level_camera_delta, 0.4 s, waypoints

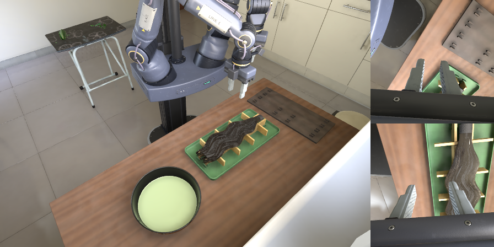R 181 563 704, 0 100 -1, 60 -1 -80, 50. L 259 530 891, 0 100 0, 92 0 -40, 24. Base. Camera 748, -3 72 69, 100 4 0

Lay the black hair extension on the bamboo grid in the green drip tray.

R494495503500500501500 L501500500500500500500 B500500500
